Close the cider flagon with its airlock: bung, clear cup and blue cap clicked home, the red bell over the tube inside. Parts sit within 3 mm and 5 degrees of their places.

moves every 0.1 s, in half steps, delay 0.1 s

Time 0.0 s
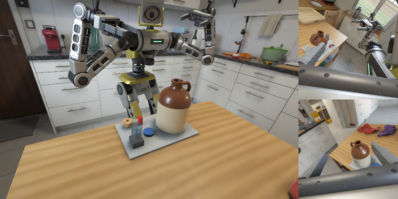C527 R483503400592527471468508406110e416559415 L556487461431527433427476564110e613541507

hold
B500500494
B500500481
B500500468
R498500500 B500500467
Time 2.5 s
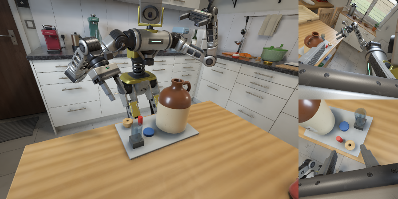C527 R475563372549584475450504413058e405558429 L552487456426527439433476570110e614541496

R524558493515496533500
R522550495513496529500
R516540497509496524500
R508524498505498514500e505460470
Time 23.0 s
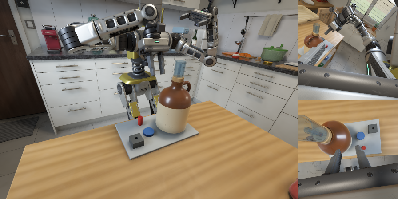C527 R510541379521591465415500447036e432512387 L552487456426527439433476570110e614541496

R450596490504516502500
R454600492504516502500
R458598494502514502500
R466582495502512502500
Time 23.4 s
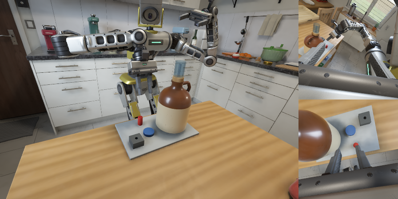C527 R499562377516593466410500457036e420519393 L552487456426527439433476570110e614541496

R474562497502510500500
R484538499502506500500
R492520498
R498506498
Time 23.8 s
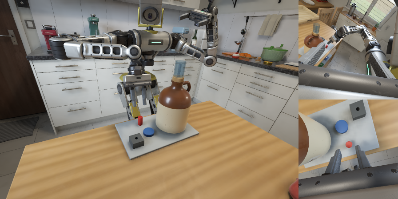C527 R494574376514593466407500463036e415521397 L552487456426527439433476570110e614541496

R498502500
hold
hold
R502502500
R504514494
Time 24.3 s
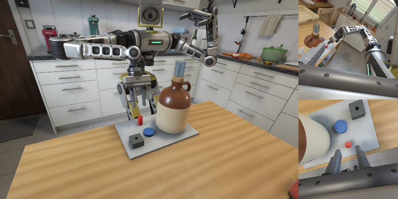C527 R494574376514593466407500463036e414522397 L552487456426527439433476570110e614541496

R505530488
R507544484
R507552482e514506491
R505542484e512506494
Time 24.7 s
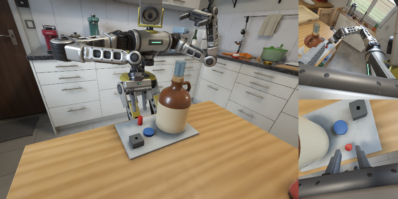C527 R495580374514593466407500463036e416523396 L552487456426527439433476570110e614541496

R506526490
R502512496
hold
hold
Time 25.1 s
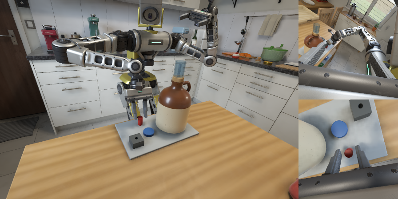C527 R496586372514593466407500463036e417524395 L552487456426527439433476570110e614541496

hold
R500500500500502500482
hold
hold
hold
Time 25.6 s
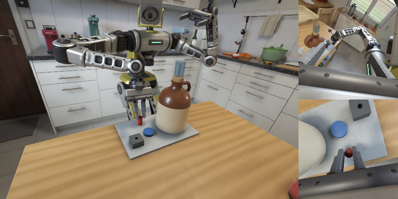C527 R496586372514593466407500463021e417525395 L552487456426527439433476570110e614541496

R500490500
R500470500
R498444500500498500500
R494418500500494500500
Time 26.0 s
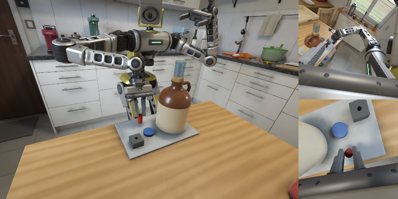C527 R496582372514593466407500463021e417524395 L552487456426527439433476570110e614541496

R492402500500492500500
R490394500500492500500
R490392500500492500500
R490392500500492500500
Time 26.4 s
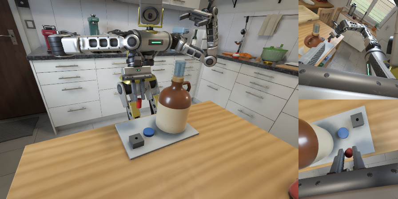C527 R494561372516593467409500458021e414519397 L552487456426527439433476570110e614541496

R490394498500492502500
R490394498500492502500e512472494
R494394500500492500500
R498392502500492500500
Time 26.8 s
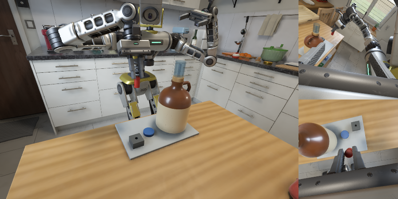C527 R492538372517593468412500453021e415514396 L552487456426527439433476570110e614541496

R514398505500490500500
R536404508500490500500e559454471
R561420513500488500500e567440475
R583442517500488500500e569434481
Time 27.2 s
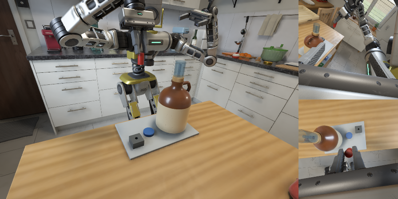C527 R497516373520593469416500446021e424507392 L552487456426527439433476570110e614541496

R597468518500490500500e573440485
R605488520500492500500e581458485
R597500518500492498500e578476487
R581504515500492498500e564484491
